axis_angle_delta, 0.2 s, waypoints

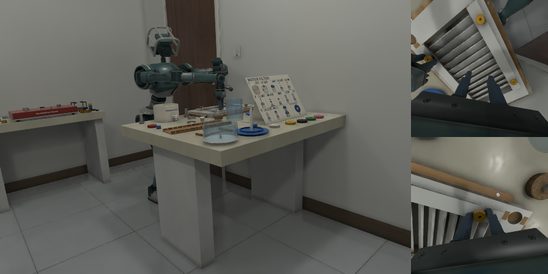R 529 66 793, 1 1 -100, 36 -93 0, 33. L 401 200 911, 0 0 -100, -56 83 0, 36. Base. Camera 1787 -1557 1055, -64 73 -22, 76 65 -6

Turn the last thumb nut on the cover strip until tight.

right position: 0.0 0.0 0.0; rotation: -0.88 0.47 -0.01 0.1
base: 0.0 0.0 0.0
